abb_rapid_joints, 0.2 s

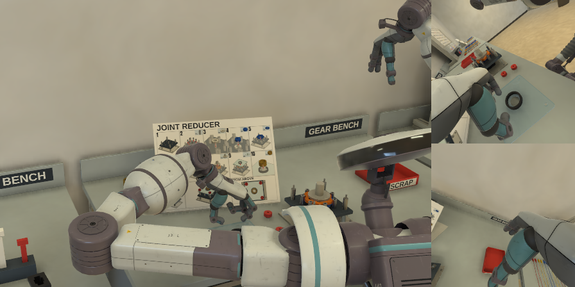R joints 149 41 -56 92 -102 113 -135, 720 -221 459, 0 0 -100, 100 0 0, 119, tips 21 -13 152, 30 130 154, 6 130 155. L joints 132 83 -87 125 121 -68 -46, 540 290 42, 0 -2 -100, -10 100 -2, 32, tips 24 -22 136, 24 -94 138, 9 -54 93. Torso joints 246. Base. Camera -960 575 959, 91 -14 -39, -14 -99 2
T_ROB_R: MoveAbsJ [148.9,41.4,-56.0,92.3,-102.2,113.1,-135.2], vmax, fine, tool0;
T_ROB_R: g_MoveTo 119.0;
T_ROB_R: Set_thumb [21.3,-13.5,151.9];
T_ROB_R: Set_index [30.0,129.6,153.6];
T_ROB_R: Set_middle [5.7,130.2,154.5];
T_ROB_L: MoveAbsJ [132.3,82.7,-86.6,125.0,121.3,-68.1,-45.7], vmax, fine, tool0;
T_ROB_L: g_MoveTo 31.8;
T_ROB_L: Set_thumb [23.8,-22.0,135.9];
T_ROB_L: Set_index [23.8,-94.0,138.2];
T_ROB_L: Set_middle [8.6,-54.3,92.9];
Set_torso [246.0];
Set_base [0.0,0.0,0.0];

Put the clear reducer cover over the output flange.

T_ROB_L: MoveAbsJ [131.3,83.3,-86.8,127.0,120.5,-66.8,-45.3], vmax, fine, tool0;
T_ROB_L: g_MoveTo 32.0;
T_ROB_L: Set_thumb [23.8,-21.9,135.9];
T_ROB_L: Set_index [23.3,-93.9,138.2];
T_ROB_L: Set_middle [8.6,-54.6,92.4];
Set_base [0.0,-0.1,0.0];
